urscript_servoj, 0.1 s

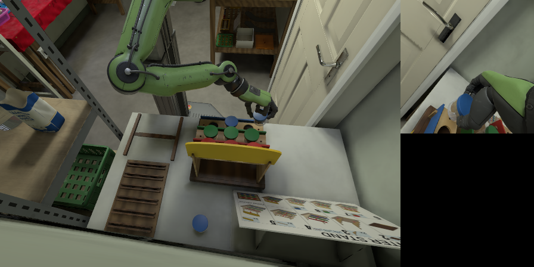R joints -35 62 127 -46 57, 390 -358 149, 23 -16 -96, 97 -2 24, 44, tips 16 16 124, 24 75 125, 6 75 125, -11 43 56. Torso joints 802. Base. Camera 281 -819 741, -14 50 -85, 98 18 -6
servoj([-0.6066, 1.0791, 2.2166, -0.8044, 0.9892])
rq_move(138)
set_thumb([0.016, 0.016, 0.124])
set_index([0.024, 0.075, 0.125])
set_middle([0.006, 0.075, 0.125])
set_ring([-0.011, 0.043, 0.056])
set_torso([0.802])
set_base([0.000, 0.000, 0.0000])

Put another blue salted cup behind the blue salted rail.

servoj([-0.5471, 0.9409, 2.2499, -1.0082, 0.9100])
rq_move(178)
set_thumb([0.017, 0.028, 0.122])
set_index([0.023, 0.069, 0.124])
set_middle([0.006, 0.069, 0.124])
set_ring([-0.011, 0.043, 0.055])
set_base([0.000, 0.000, -0.0003])
